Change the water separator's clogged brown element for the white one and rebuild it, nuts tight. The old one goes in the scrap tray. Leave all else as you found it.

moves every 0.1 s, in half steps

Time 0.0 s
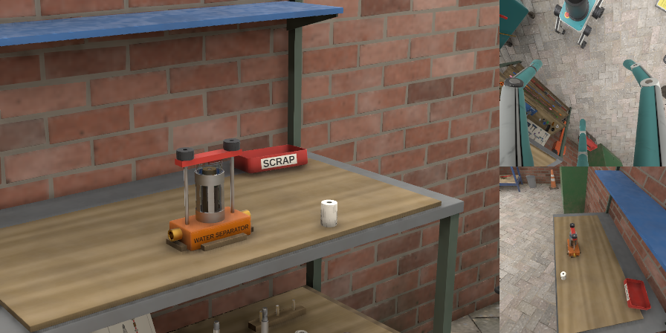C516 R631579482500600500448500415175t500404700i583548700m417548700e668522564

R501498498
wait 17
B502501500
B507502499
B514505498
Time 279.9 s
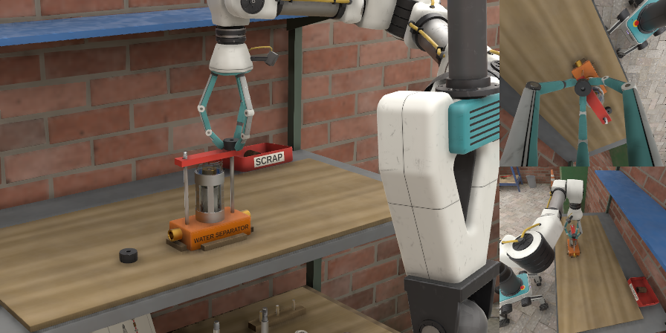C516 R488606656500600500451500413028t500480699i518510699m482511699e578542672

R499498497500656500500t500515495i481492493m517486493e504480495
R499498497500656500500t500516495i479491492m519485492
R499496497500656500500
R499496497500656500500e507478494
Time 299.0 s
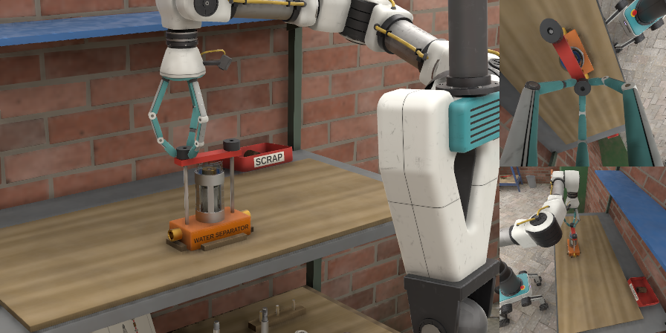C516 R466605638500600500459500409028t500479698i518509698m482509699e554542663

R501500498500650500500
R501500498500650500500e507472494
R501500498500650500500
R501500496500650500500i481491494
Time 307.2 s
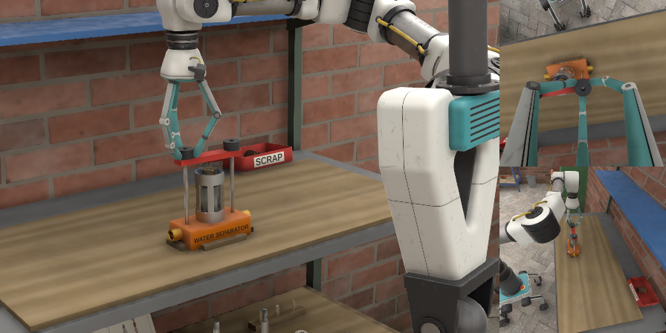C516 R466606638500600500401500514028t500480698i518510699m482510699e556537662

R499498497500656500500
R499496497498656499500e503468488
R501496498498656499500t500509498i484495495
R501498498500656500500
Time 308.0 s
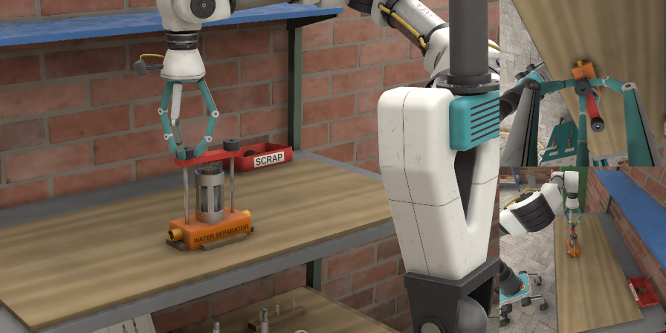C516 R466606638500600500529500596028t500480699i517511699m482510699e556527658

R501496498500606500500t500506498i488496496m512494496
R501496498500568500500t500502499i496499499m504498499
Rt500499500i501500500m499500500
Rt500499500i501501500m499501500
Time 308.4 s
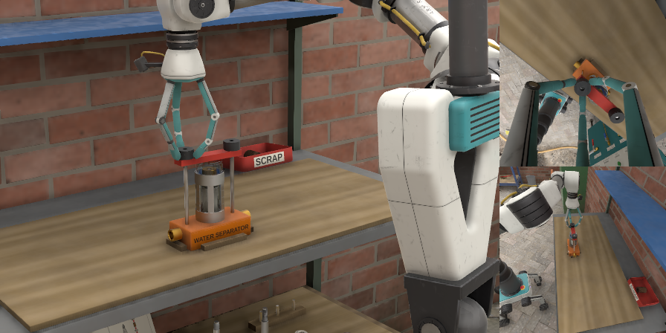C516 R466606638500600500563500578031t500478699i519511699m481511699e556524656

Rt500499500i501502500m498501500
Rt500498500i502502500m498501500
Rt500497500m498501500
R500498496t500498500i502501500m498501500
R500498496500496500500t500498500i502501500m498501500
R500498496500476500500
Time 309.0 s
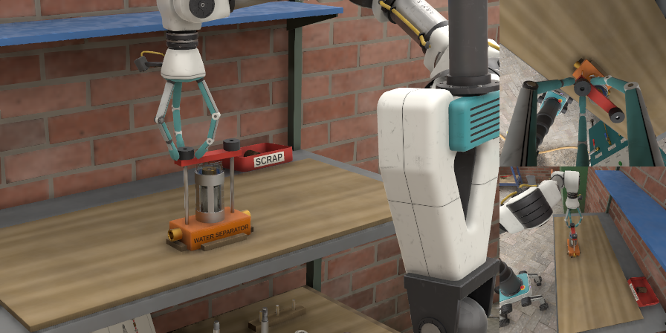C516 R466606638500600500563500578038t500475699i522513699m477513699e556524656

R501498496500446500500e500512506
R501498496500408500500i501500500
R501498498502376501500
R501498498502358501500t500499500e497536518
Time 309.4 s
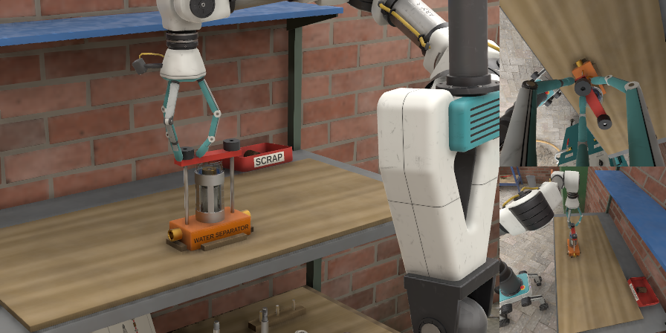C516 R466606638500600500526500597040t500474699i523514699m477513699e556527658

R501498498500348500500
R501498496500346500500e499532514
R500498496500344500500
R499498497500344500500
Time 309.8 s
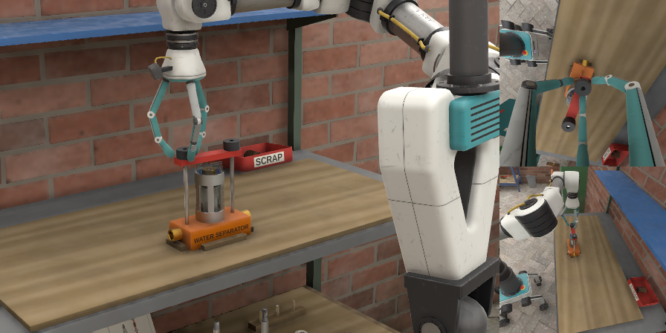C516 R466606638500600500445500583041t500473699i523514699m477513699e556532660

R501498498500344500500e495538513
R501498498500346500500
R501498496500346500500e496530509
R500498496499344502500
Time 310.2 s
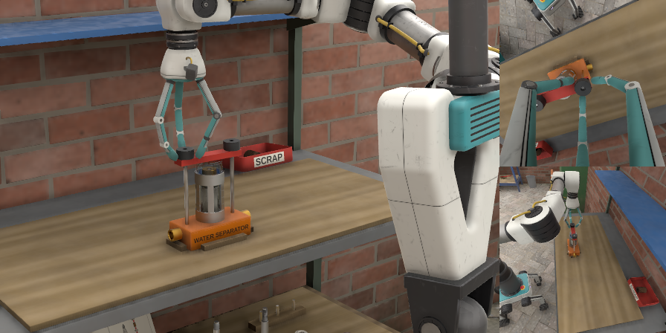C516 R466606638500600500401500512041t500473699i523514699m477513699e555537662

R500498496500344500500e498524506
R500498496500344500500
R501498498502344501500
R499496497502344501500e496524505
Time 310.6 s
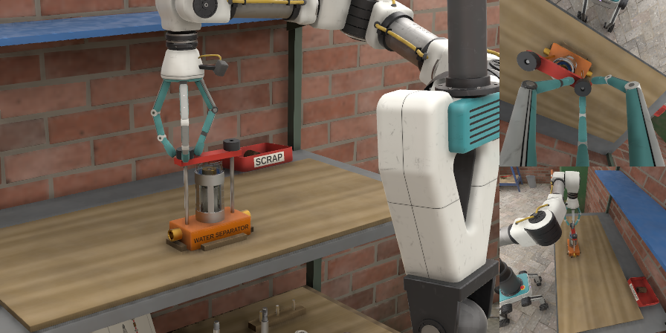C516 R466606638500600499427500432041t500473699i523514699m477513699e555542663

R501496496501344503500
R501498496500346500500
R501500496500346500500e498526506
R499500497500346500500
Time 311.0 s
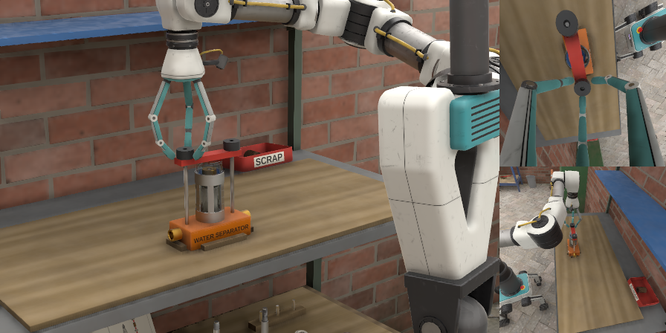C516 R466606638500600499504499400041t500473699i523514699m477513699e554545664

R499498497502344501500e497520503
R501496496502344501500
R501498496502344501500e495520502
R501498496500344500500
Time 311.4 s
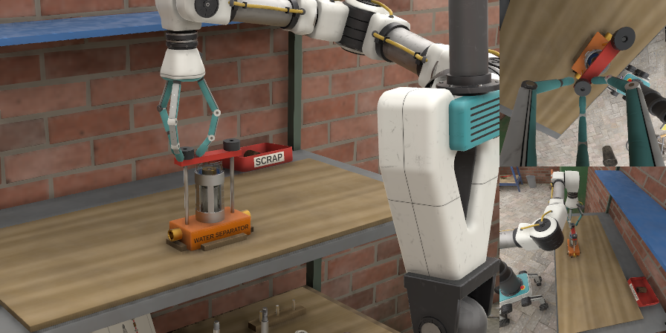C516 R466606638500600500579500439041t500473699i523514699m477513699e553549664

R500500496500348500500e495520502
R500496496500368500500
R501496496500394500500t500501500i498499500m502499500
R501496498500432500500t500507500i493496500m504498500
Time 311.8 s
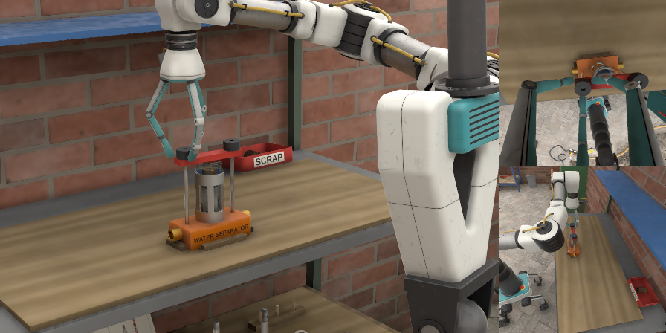C516 R466606638500600500599500511040t500473699i523513699m477513699e552551664

Rt500510500i492495500m504498500
Rt500504500i496498500m504498500
Rt500498500i501500500m504498500
Rt500504499i495496498m505498498
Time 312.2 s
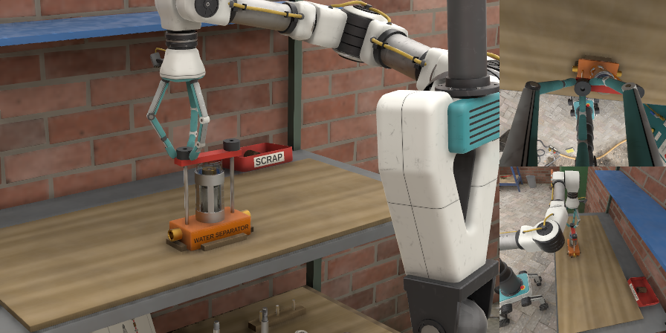C516 R466606638500600500597500526031t500478699i519511700m481511700e552552664

Rt500511498i487492496m512493496
Rt500513497i484490495m515492495
hold
R501498496i485491495m515492495
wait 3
R501498496500524500500e506492500
R501498496500554500500
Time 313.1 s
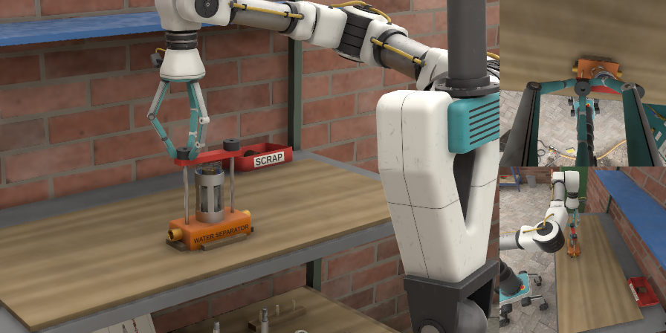C516 R466606638500600500597500524028t500480699i518510699m482510699e552552664

R501498496500594500500
R501498496500624500500t500511496i484493494m514492495
R501498498500644500500t500512496i482493494e503484499
R501498498500652500500i483493495
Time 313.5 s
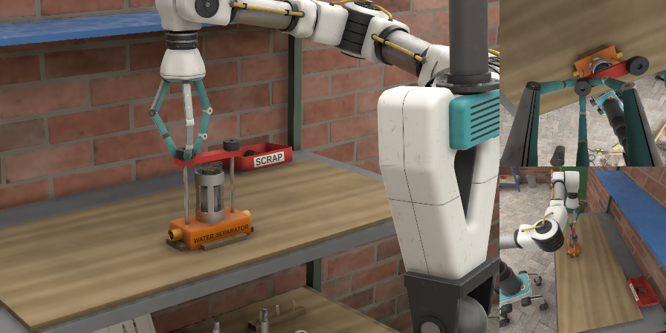C516 R466606638500600500594500465028t500480699i518510699m482510699e553550664

R501498496500654500500t500511497i484493495
R500498496500656500500t500512497i483492495m515492495e503480497
R500498496501656498500t500511497i484493495m514492495
R500498496501656498500
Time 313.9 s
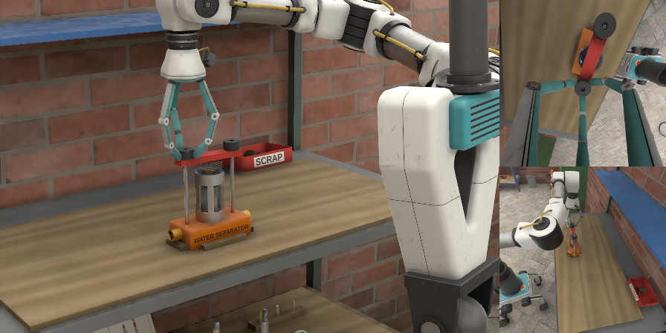C516 R466606638500600500534500406028t500480699i517511699m482510699e554546664

R500498496500656500500e503480497
R501498496500656500500
R501498496500656500500i482492494m515492495
R500498496500656500500i484493494m514492495e506478496
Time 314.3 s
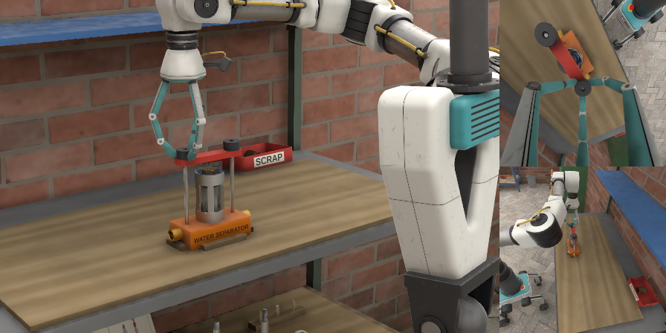C516 R466606638500600500450500413028t500480699i517511699m482510699e554543663

R499498497500656500500
R499498497500656500500i484493495
R499498497500656500500e507474494
R499498497500656500500i482492494m515492495
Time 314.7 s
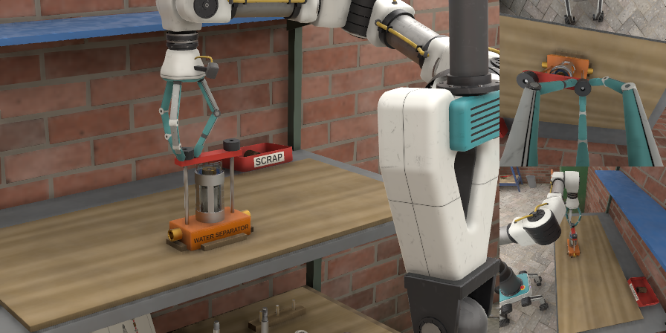C516 R466606638500600500402500482028t500480699i517511699m482510699e555539662

R499498497500656500500i484493495m514493496
R501498498500656500500t500512496i482492494m515492495e507476494
R501498498500656500500t500511497i483493495
R501498498500656500500m514493495e504468489
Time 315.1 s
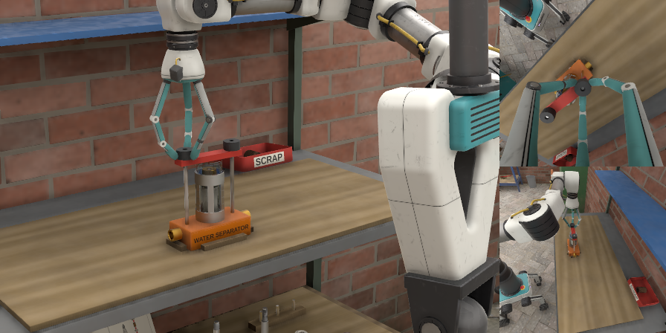C516 R466606638500600500422500563028t500480699i517511699m482510699e556534661

R501498498500656500500t500512496i481492493m516491494
R501498498500656500500t500510497i483493494m514492495e503466486
R501498498500656500500
R501498498500652500500t500512497i481492494m516491495e498464482
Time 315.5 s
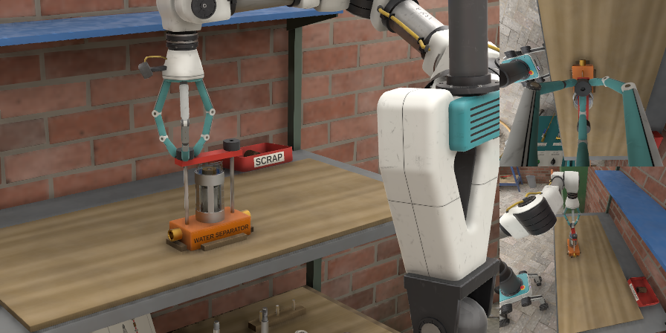C516 R466606638500600500498500600028t500480699i517511699m482510699e556529659

R501498498500632500500i482493494m515492495
R501498498500606500500t500508498i487495496m511495497
R501498498500568500500t500503499i496498499m504498499
Rt500499500i501500500m499500500
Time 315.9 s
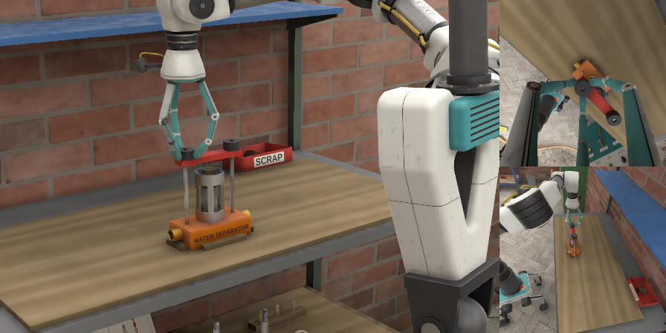C516 R466606638500600500559500581029t500480699i518511699m482511699e556524656

Rt500499500i501501500m499500500
Rt500499500i501502500m498501500
Rt500498500i501502500m498501500
Rt500497500i502502500m497502500
Ri502501500m498501500
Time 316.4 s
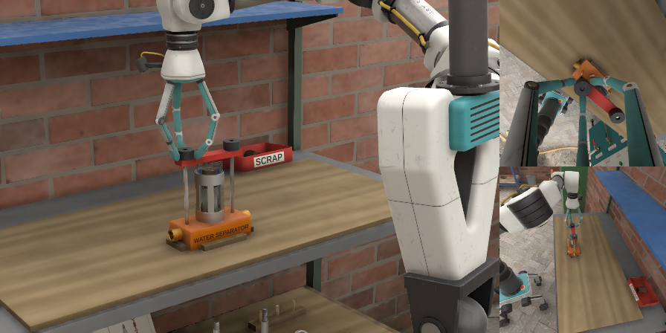C516 R466606639500600500563500578037t500476699i521513699m478513699e556524656

Rt500498500i502501500
Ri502500500
R501498496500496500500t500499500
R501498496500474500500t500499500i501500500m499500500
R501498496500446500500
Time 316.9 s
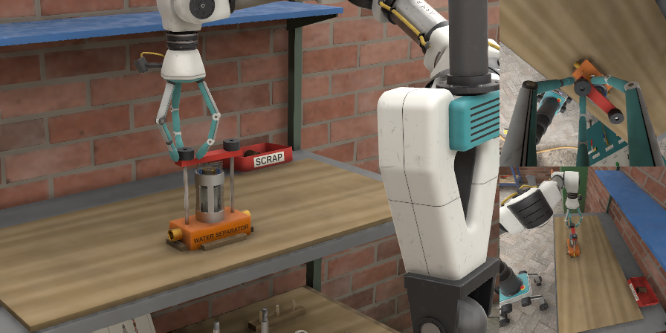C516 R466606638500600500558500582040t500474699i523513700m477513699e556524656

R500498496500406500500e499526513
R501498498500374500500
R500496496500352500500m500501500e498536516
R500498500502344501500
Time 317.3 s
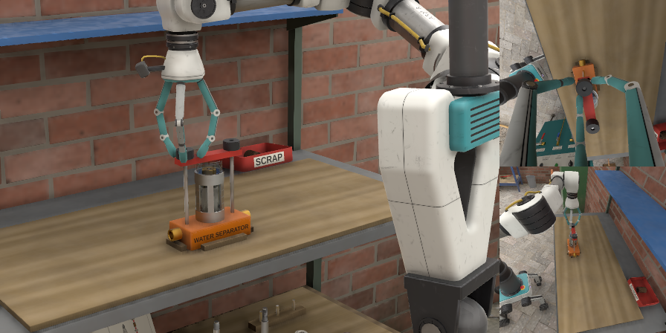C516 R467606638500600500494500600041t500473699i523513700m474507699e556529659

R499498502502340501500m503506500e499534514
R499500502502340501500
R497500501500338500500e499534513
R497502501500338500500m502510502
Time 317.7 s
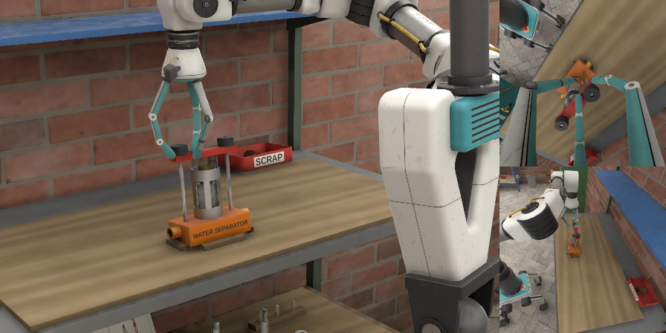C516 R467606638500600500418500558039t500473699i524514700m477503697e556534661

R496502500499338502500m500512503e496532511
R496504499500338500500m500514503
R498498495500338500500m501509501
R502498494500338500500m500499499e497528507
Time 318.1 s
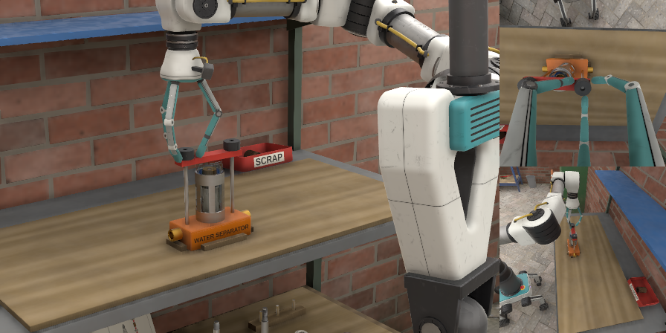C516 R466606638500600500404500472043t500473699i524514700m477519701e555539662

R501498496500340500500m499495499
R501498498500340500500
R501498496500340500500e495530507
R500498496500342500500
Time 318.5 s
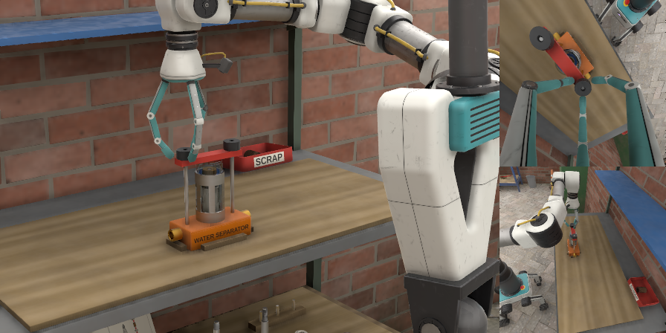C516 R466606638500600499462500408042t500473699i524514700m476514700e554543663

R500498496500364500500e499518504
R500496496499392502500t500501501i497498500m503498500
R501496496502432501500t500507501i493496500m508496500
Rt500505500i495497500m505497500
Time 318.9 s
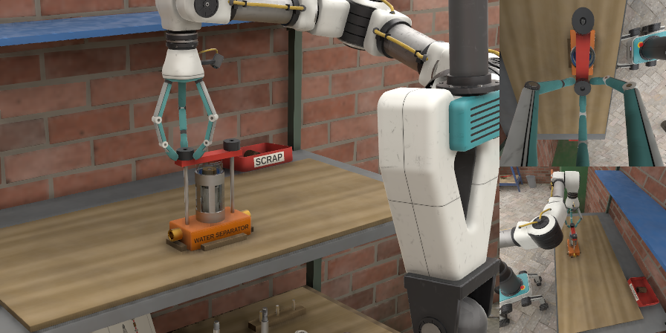C516 R466606638500600500518500402032t500478700i519511700m481511700e554546664

Rt500506500i495497500m505497500
R499500497500496500500t500504498i496497498m505497498
Rt500510497i488492496m513492496
Rt500516494i480488492m520488492
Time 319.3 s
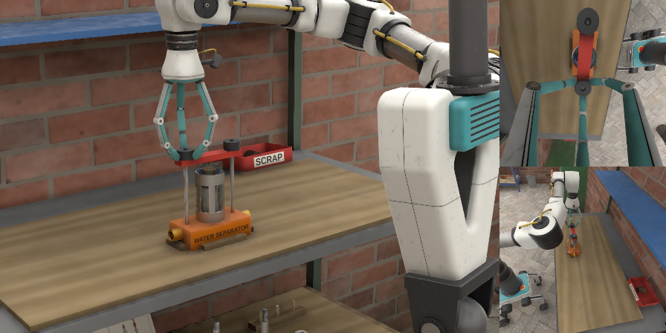C516 R466606638500600500522500402028t500479699i518511699m482511700e554546664

Rt500517495i479487492m522487492
hold
Rt500513496i483489493m518489493
Rt500511497i486491495m514491495
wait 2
R499498497500526500500
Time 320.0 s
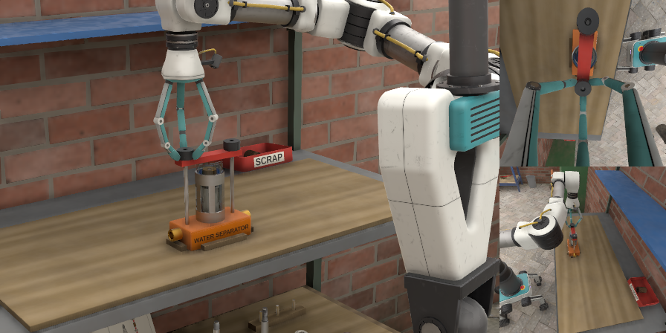C516 R466606638500600500522500402028t500480699i517510699m483511699e554546664

R499498497500554500500
R501498498500592500500e504488500
R501498496500618500500i484493495m513489495
R501498496500634500500
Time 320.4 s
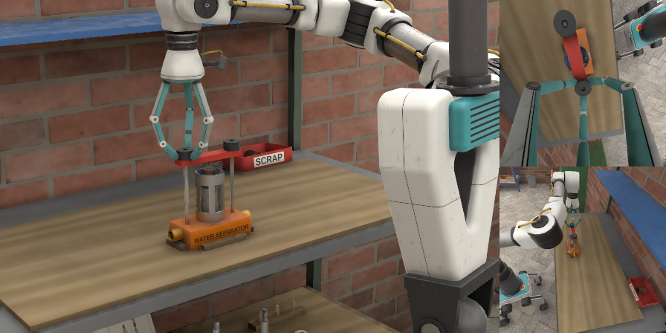C516 R466606638500600499481500402028t500480699i518509699m483512699e554545664

R501498496500640500500e505480498
R499498497500644500500
R501498498501644498500t500512497i482494494m512485494
R501498498501646498500t500514496i480493493m511480493e502480494
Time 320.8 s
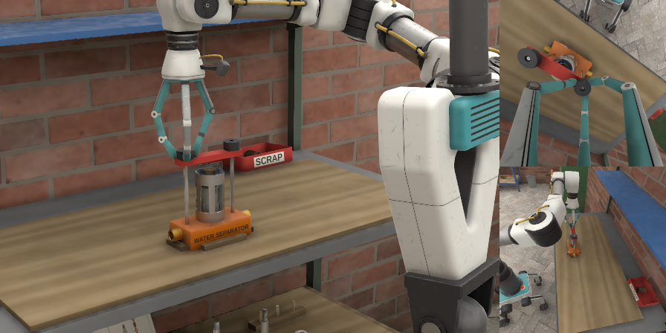C516 R466606638500600500417500444028t500479699i518509699m485514699e555541663

R501498498500644500500t500512497i484494495m509484495
R501498498500646500500i484494495m510484495e509474495
R501498498500644500500t500514496i482492494m512482494
R501498498500646500500t500516495i480491493m515481493e506470491
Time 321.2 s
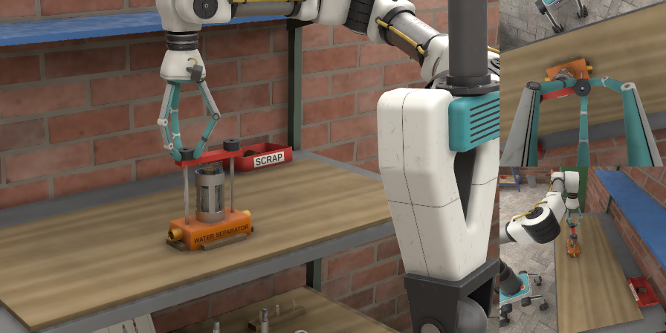C516 R466606638500600500402500521027t500479699i516510699m484512699e555537662

R501498498500644500500t500517495m516480492
R503498499500646500500
R503498499500644500500e504474491
R503498497500636500500
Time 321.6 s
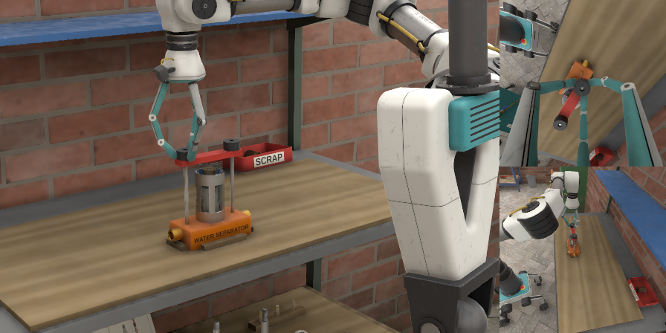C516 R466606638500600500447500585027t500479699i516509699m484512699e556533660

R501498496500622500500m515479492
R501498496500600500500
R501498496500576500500e499486493
R501498496500548500500i479492493m514478492
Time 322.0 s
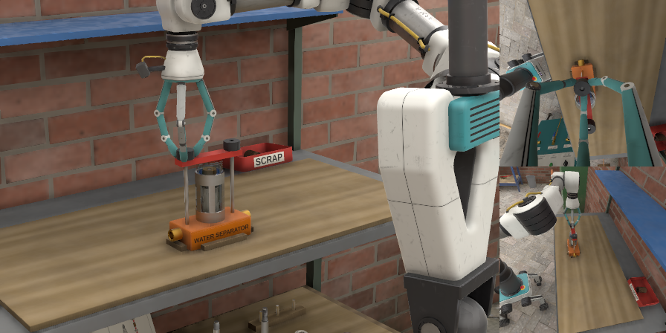C516 R466606639500600500505500600027t500479699i517508699m485512699e556529659

hold
Ri479493493m513477492
hold
R500498496500502500500
Ri479494493m513476492
Rt500509498i489497497m508490497
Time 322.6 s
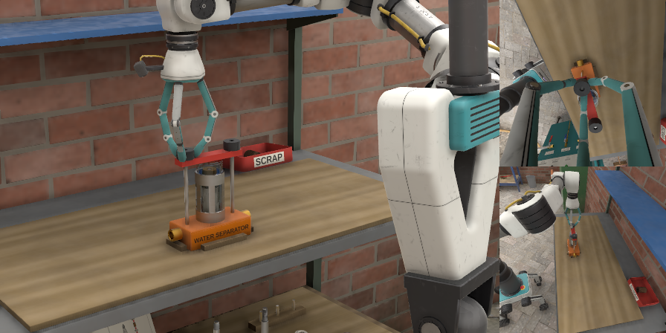C516 R466606638500600500515500599028t500478700i518509700m485513699e556528658

Rt500499500i500500501m501500500
Ri501500500m499500500
Rt500498500i501501500m498500500
Rt500498500i501501499m497499500
R501498496t500497500i502501500m497500500
Rt500495500i506504500m492501500
Rm491501500
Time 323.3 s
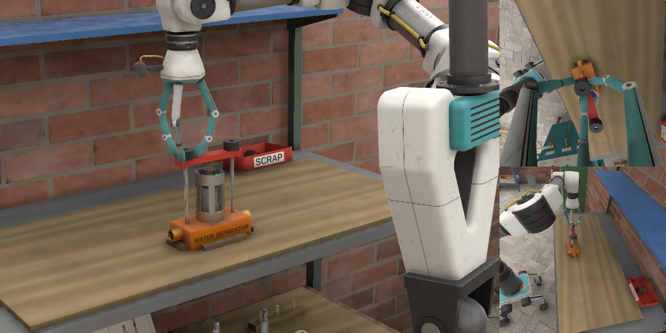C516 R466606638500600500516500599037t500474700i521511699m481514699e556528658

Ri504503500m491501501
Ri501502500m494500501
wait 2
R501496496
R501490496m499500500
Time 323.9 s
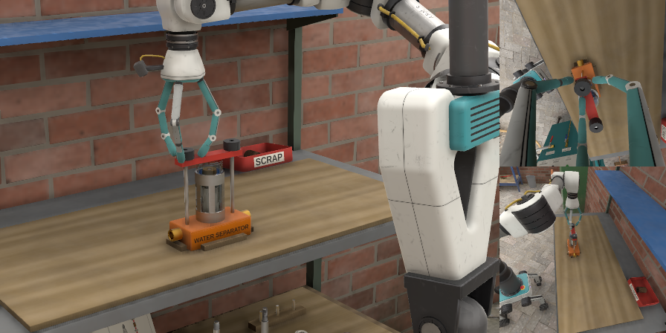C516 R466606638500600500516500599046t500471700i525514699m473514699e556528658

R501480496
R499466497m502500500
R507456503m503500500
R519448512500498500500
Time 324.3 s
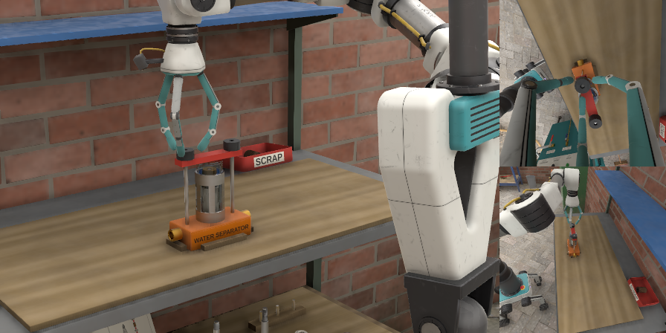C516 R466602638500600500516500599046t500471700i525514699m473515700e557527658

R540450529500496500500
R563458547500494500500e565490526
R583474563500494500500e583498535
R590490570500492500500e592506539
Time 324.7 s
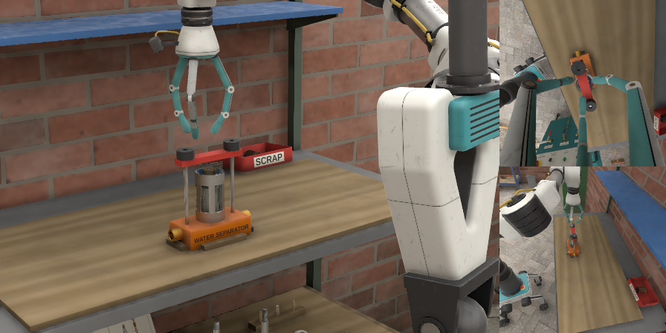C516 R475595645500600500513500599045t500471700i525514699m475515700e566525661

R586508566
R569524553501494498500
R547540534501496498500
R526550517
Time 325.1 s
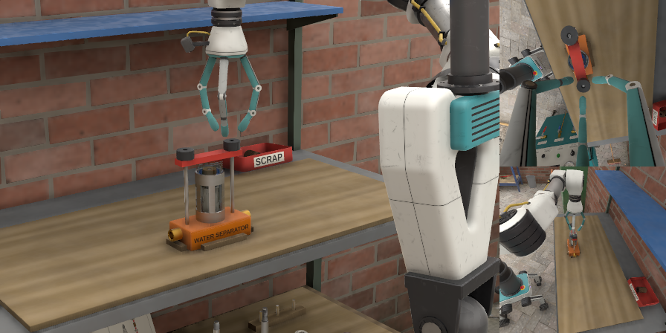C516 R487598655500600500510500600045t500471700i525514699m475515700e578528667

R509546504
R503534497
R500520496t500506500i495497500m505497500
Rt500511500i491494500m510495500
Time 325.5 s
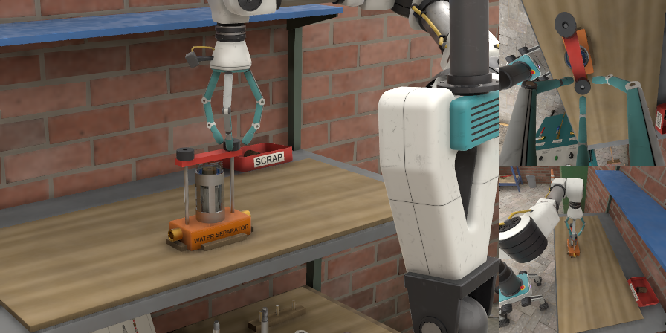C516 R488605656500600500509500600042t500473700i524514699m476514700e579531668

Rt500502500i498499500m502499500
Rt500507498i491495497m509495497
Rt500513495i484491494m516491494
Rt500518494i479488492m522487492
Rt500516495
hold
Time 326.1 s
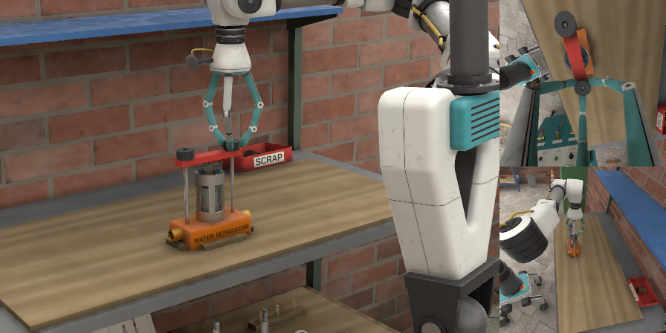C516 R488606656500600500509500600027t500480698i517510698m482510699e579531668

R501496498500510500500m521489493
R501496498500528500500i480489493
R501496498500546500500e501490496
R499498497502558501500
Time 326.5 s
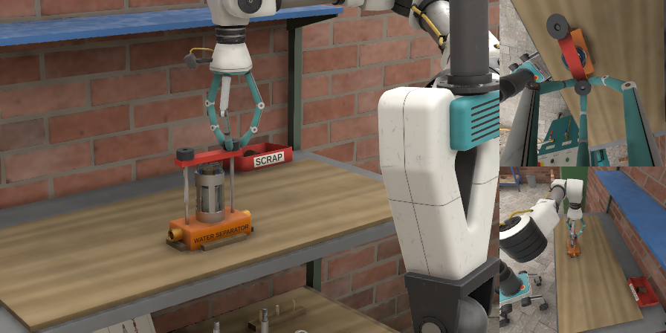C516 R488606656500600500525500597027t500480698i519508699m484512699e579530668

R499498497502552501500i477492493m518487493
Ri476494492m516485493
R498496499500516500500
hold
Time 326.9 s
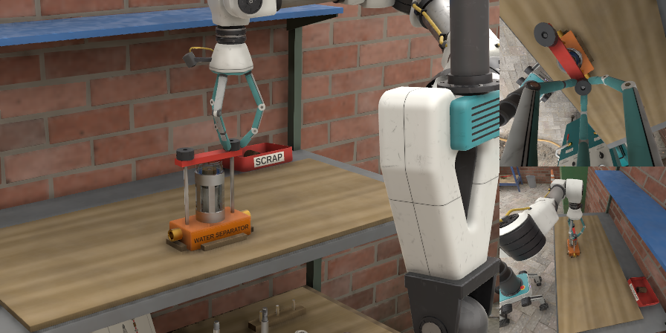C516 R488606656500600500542500591027t500480698i520507699m485512699e579529668

Ri475495492m515484493
hold
Rt500511497i482495495m512488495
Rt500504499i494498499m504496499
Rt500499500i501500500m500501500
R499498497t500499500m499501500
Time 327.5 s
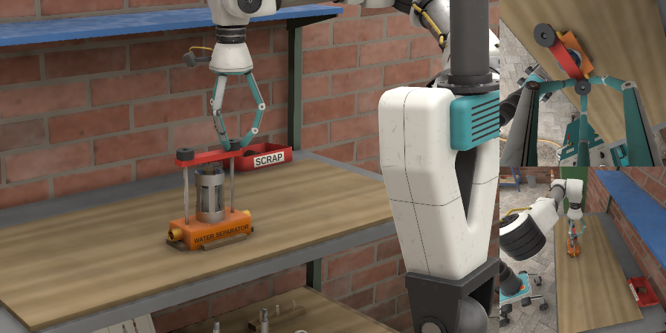C516 R488606656500600500542500591031t500478699i521508699m483513699e579529668

Rt500499500i502501500m499501500
Rt500498500i502501500m499501500
Rt500495500i504503500m495502500
Rt500494500i503504500m494501500
Ri502504500
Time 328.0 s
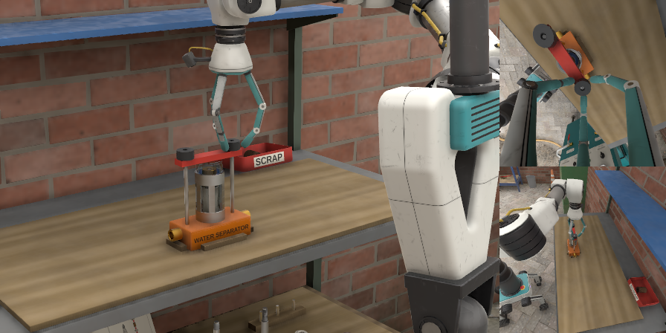C516 R488606656500600500542500591041t500473699i524511699m478515699e579529668

Ri501503500
Rt500500501m499500500
hold
R501496496
R501490496
R501484496
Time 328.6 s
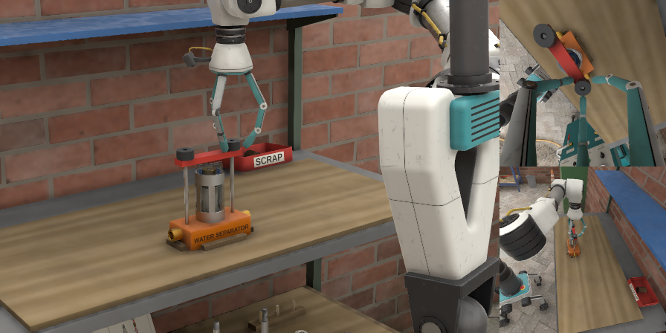C516 R488606656500600500542500591044t500472700i525514699m475515699e579529667

R499472497
R500462500t500503500i498499500m502498500
R503460519t500505500i496498500m504497500
R511466543502496501500i496498500
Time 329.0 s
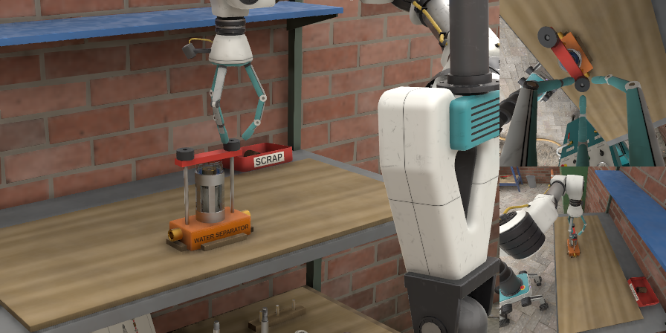C516 R488601656500600500542500591039t500475700i523513699m477513699e580527667

R518484578503490503500t500503499i497499499m503498499e528512511
R524502608507482505500t500508498i491495498m509495498e538524517
R530518626510472506500t500499500i499500500m500500501e545534522
R531528633512466507500t500497501m498501501e544542524
